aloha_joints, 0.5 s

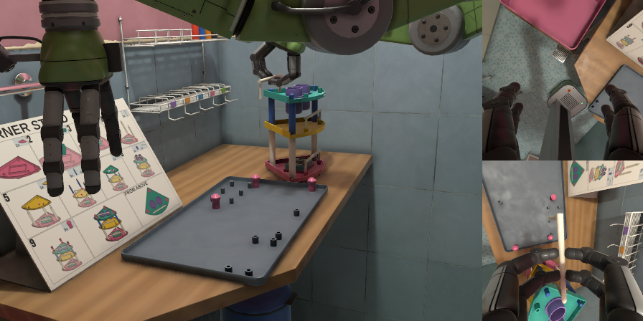R joints 1 -33 85 66 45 -115 26, 534 -174 289, 41 11 -90, 88 22 43, 5, tips 19 -11 131, 18 10 130, -18 10 130, -18 -10 130. L joints 46 -37 96 55 117 151 -153, 330 452 269, 0 0 -100, 71 -70 0, 126, tips 18 74 147, 18 -74 147, -18 -74 147, -18 74 147. Torso joints 833. Base. Camera -141 731 409, 63 -73 -27, -77 -64 -4
[0.797, -0.649, 1.681, 0.960, 2.049, 2.638, -2.666, 1.00, 0.018, 0.074, 0.147, 0.018, -0.074, 0.147, -0.018, -0.074, 0.147, -0.018, 0.074, 0.147, 0.014, -0.574, 1.484, 1.159, 0.784, -2.013, 0.445, 0.04, 0.019, -0.011, 0.131, 0.018, 0.010, 0.130, -0.018, 0.010, 0.130, -0.018, -0.010, 0.130, 0.833, 0.000, 0.000, 0.000]

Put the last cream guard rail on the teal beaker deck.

[0.797, -0.651, 1.681, 0.959, 2.056, 2.629, -2.659, 1.00, 0.018, 0.074, 0.147, 0.018, -0.074, 0.147, -0.018, -0.074, 0.147, -0.018, 0.074, 0.147, 0.314, -0.395, 1.477, 1.039, 0.974, -2.148, 0.280, 0.02, 0.019, -0.010, 0.130, 0.018, 0.008, 0.129, -0.018, 0.008, 0.129, -0.018, -0.008, 0.129, 0.834, 0.000, 0.000, 0.000]
